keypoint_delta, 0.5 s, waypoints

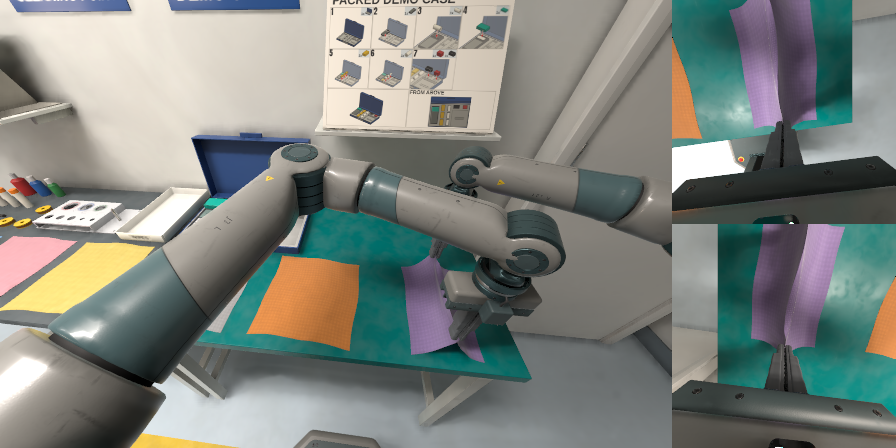R 277 473 434, 0 100 0, -99 0 10, 2. L 249 473 213, 0 100 0, 99 0 -11, 2. Base. Head 6 40. Camera 556, 0 65 76, 100 0 0

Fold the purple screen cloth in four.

R521464498496499500505499499 L522462496496500503505500502 B500500500 E500499
